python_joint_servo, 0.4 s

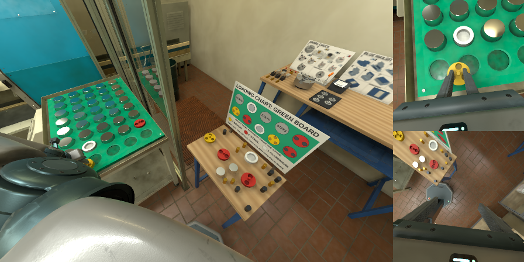R joints 130 75 -95 139 -58 104 -113, 333 -358 485, 0 0 -100, 0 -100 0, 128. L joints 33 106 -106 112 5 -28 139, 172 751 69, 21 36 -91, 87 -49 1, 28. Torso joints 942. Base. Head 25 50. Camera 122 34 763, 58 27 -77, 42 -91 0
right.servo_j([2.273, 1.316, -1.666, 2.420, -1.005, 1.811, -1.975])
right.gripper.move(0.128)
left.servo_j([0.568, 1.852, -1.848, 1.949, 0.082, -0.487, 2.423])
left.gripper.move(0.028)
torso.move(0.942)
base.move(0.000, 0.000, 0.000)
head.move(0.437, 0.871)

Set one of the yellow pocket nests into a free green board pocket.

left.servo_j([0.571, 1.840, -1.853, 1.937, 0.078, -0.488, 2.428])
